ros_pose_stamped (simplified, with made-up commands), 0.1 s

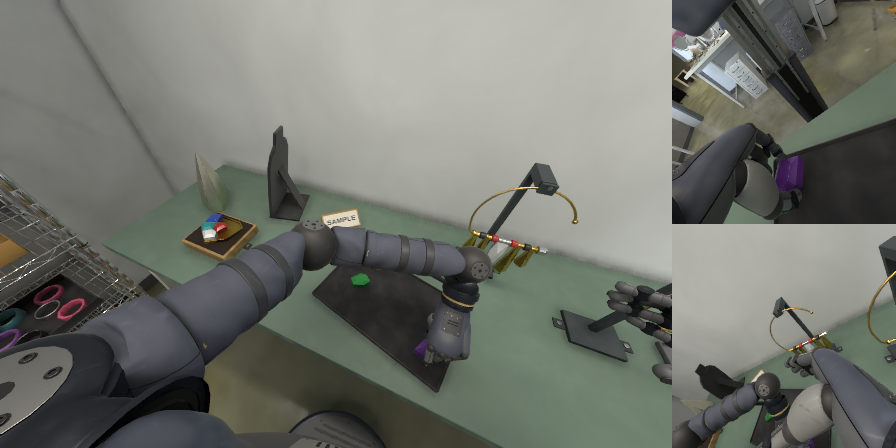R 334 -280 355, 20 94 -28, 95 -26 -16, 96, tips 15 -12 123, 21 106 124, 4 106 125, -13 107 122, -28 104 102. L 351 -120 59, 0 0 -100, 100 -7 0, 23, tips 15 -20 125, 15 -74 125, 7 -44 66, -10 -41 59, -22 -41 54. Base. Camera 128 25 618, 68 22 -70, 31 -95 0
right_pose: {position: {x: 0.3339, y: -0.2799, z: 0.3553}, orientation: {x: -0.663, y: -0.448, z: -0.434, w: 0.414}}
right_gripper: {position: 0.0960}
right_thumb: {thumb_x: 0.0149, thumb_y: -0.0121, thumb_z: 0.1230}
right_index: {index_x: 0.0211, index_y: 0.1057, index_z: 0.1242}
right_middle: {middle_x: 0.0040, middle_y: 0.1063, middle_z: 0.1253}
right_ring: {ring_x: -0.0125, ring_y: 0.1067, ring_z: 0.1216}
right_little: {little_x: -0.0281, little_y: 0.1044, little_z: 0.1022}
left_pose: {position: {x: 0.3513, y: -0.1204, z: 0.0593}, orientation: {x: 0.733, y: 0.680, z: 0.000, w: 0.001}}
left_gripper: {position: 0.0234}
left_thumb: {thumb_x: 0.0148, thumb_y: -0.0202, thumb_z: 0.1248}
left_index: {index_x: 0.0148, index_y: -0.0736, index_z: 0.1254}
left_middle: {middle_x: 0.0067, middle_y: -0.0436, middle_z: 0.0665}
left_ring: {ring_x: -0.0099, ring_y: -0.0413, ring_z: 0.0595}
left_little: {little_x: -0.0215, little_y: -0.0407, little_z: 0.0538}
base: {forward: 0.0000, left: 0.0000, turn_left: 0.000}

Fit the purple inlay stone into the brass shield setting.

right_pose: {position: {x: 0.3339, y: -0.2796, z: 0.3554}, orientation: {x: -0.663, y: -0.448, z: -0.434, w: 0.414}}
right_thumb: {thumb_x: 0.0149, thumb_y: -0.0120, thumb_z: 0.1231}
left_pose: {position: {x: 0.3559, y: -0.1023, z: 0.0872}, orientation: {x: 0.703, y: 0.712, z: 0.000, w: 0.000}}
left_gripper: {position: 0.0087}
left_thumb: {thumb_x: 0.0150, thumb_y: -0.0273, thumb_z: 0.1239}
left_index: {index_x: 0.0150, index_y: -0.0670, index_z: 0.1246}
left_middle: {middle_x: 0.0066, middle_y: -0.0436, middle_z: 0.0664}
left_ring: {ring_x: -0.0100, ring_y: -0.0415, ring_z: 0.0593}
left_little: {little_x: -0.0211, little_y: -0.0408, little_z: 0.0538}
